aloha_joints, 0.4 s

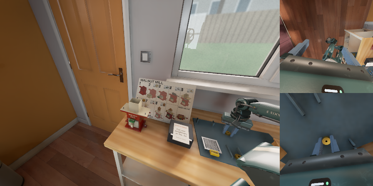R joints 83 100 -101 81 -86 73 -142, 274 -658 22, 0 -1 -100, 85 53 -1, 24. L joints 22 132 0 92 132 -111 31, 268 469 426, 0 0 -100, 50 -87 0, 110. Torso joints 341. Base. Head -21 29. Camera 114 -33 497, 82 -32 -48, -36 -93 0
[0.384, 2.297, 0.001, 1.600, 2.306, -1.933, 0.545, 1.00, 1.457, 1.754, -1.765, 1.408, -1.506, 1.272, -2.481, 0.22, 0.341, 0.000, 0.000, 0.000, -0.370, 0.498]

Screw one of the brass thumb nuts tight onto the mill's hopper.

[0.384, 2.297, 0.001, 1.599, 2.306, -1.934, 0.544, 1.00, 1.462, 1.759, -1.733, 1.451, -1.524, 1.305, -2.468, 0.13, 0.341, 0.000, 0.000, 0.000, -0.370, 0.498]
